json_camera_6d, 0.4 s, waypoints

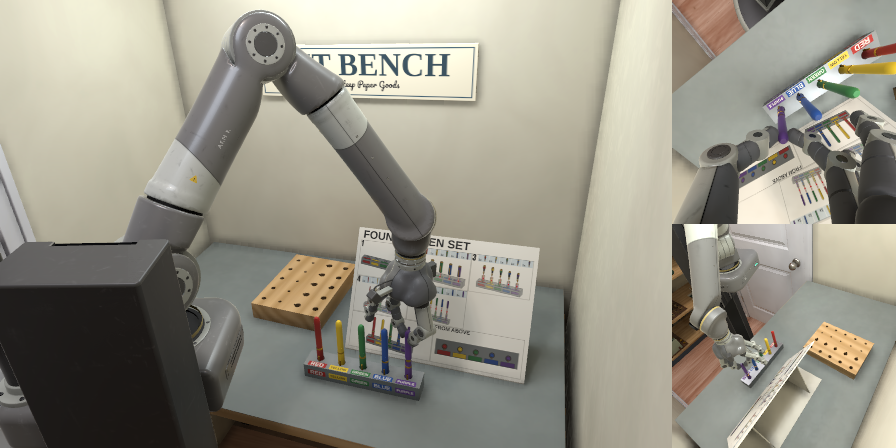R 150 227 1111, 4 87 50, -54 -40 74, 9, tips 0 -19 175, 30 95 176, 0 14 177, -30 94 176. Base. Camera 875, -6 -89 -45
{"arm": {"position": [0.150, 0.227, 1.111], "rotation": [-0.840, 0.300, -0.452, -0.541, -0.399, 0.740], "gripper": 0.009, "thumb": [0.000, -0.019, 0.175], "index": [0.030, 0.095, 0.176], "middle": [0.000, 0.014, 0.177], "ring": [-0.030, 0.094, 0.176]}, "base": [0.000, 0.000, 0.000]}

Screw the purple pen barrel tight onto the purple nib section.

{"arm": {"position": [0.150, 0.230, 1.113], "rotation": [-0.986, 0.130, -0.100, -0.151, -0.489, 0.859], "gripper": 0.000, "thumb": [0.000, -0.011, 0.172], "index": [0.030, 0.095, 0.176], "middle": [0.000, 0.000, 0.171], "ring": [-0.030, 0.094, 0.176]}, "base": [0.000, 0.000, 0.000]}
